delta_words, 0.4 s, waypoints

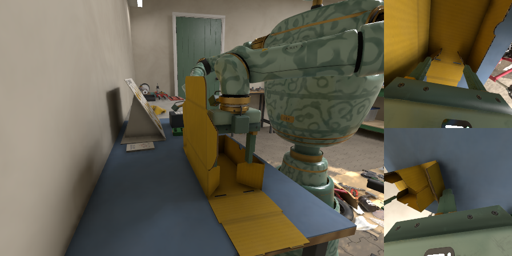R 25 234 738, 12 83 -54, -19 56 81, 0. L 94 196 420, 0 100 -1, 98 0 20, 79. Base. Camera 278, 0 27 96, 100 1 0

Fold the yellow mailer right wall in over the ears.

R right 2 down 6 near 13 L right 1 down 8 tipaway 0 close 1 B500500500
